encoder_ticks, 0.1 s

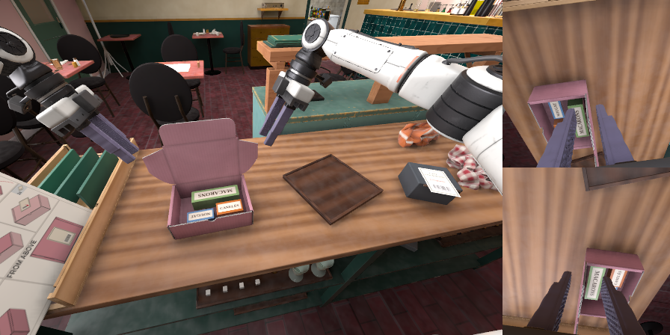R joints 99 29 -90 53 117 -88 -64, 602 -160 210, -2 42 -91, -100 0 2, 44. L joints 96 33 -85 52 113 -92 -69, 600 212 208, -1 -42 -91, 100 0 -2, 30. Torso joints 335. Base. Head -12 42. Camera 150 -18 511, 73 -16 -67, -21 -98 0
3170,2376,1023,2650,3375,1046,1314,44,3144,2428,1081,2636,3332,999,1267,30,335,0,0,2048,1911,2527

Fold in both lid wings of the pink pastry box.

3145,2359,1003,2648,3381,1082,1313,26,3112,2421,1075,2651,3325,1033,1277,26,335,0,0,2048,1911,2527
